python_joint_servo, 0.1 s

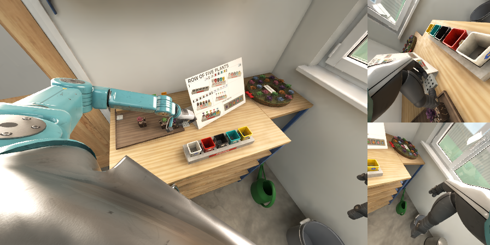R joints 25 50 -16 144 35 -113 61, 370 -291 293, 0 0 -100, 95 -31 0, 96, tips 15 -12 123, 21 106 124, 4 106 125. L joints 53 58 -83 103 37 -37 23, 465 263 90, 13 16 -98, -78 62 0, 20, tips 16 -21 107, 17 -67 108, 6 -44 66. Torso joints 464. Base. Head 32 52. Camera 90 40 654, 53 33 -78, 53 -85 0
right.servo_j([0.440, 0.873, -0.285, 2.512, 0.614, -1.973, 1.060])
right.gripper.move(0.096)
right.move_thumb(0.015, -0.012, 0.123)
right.move_index(0.021, 0.106, 0.124)
right.move_middle(0.004, 0.106, 0.125)
left.servo_j([0.931, 1.020, -1.451, 1.802, 0.641, -0.641, 0.397])
left.gripper.move(0.020)
left.move_thumb(0.016, -0.021, 0.107)
left.move_index(0.017, -0.067, 0.108)
left.move_middle(0.006, -0.044, 0.066)
torso.move(0.464)
base.move(0.000, 0.000, 0.000)
head.move(0.560, 0.902)

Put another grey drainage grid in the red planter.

right.servo_j([0.439, 0.874, -0.284, 2.512, 0.614, -1.971, 1.060])
left.servo_j([0.884, 0.916, -1.412, 1.864, 0.512, -0.771, 0.513])
left.gripper.move(0.018)
left.move_thumb(0.016, -0.021, 0.106)
left.move_index(0.017, -0.064, 0.107)
left.move_middle(0.006, -0.044, 0.067)
head.move(0.559, 0.902)
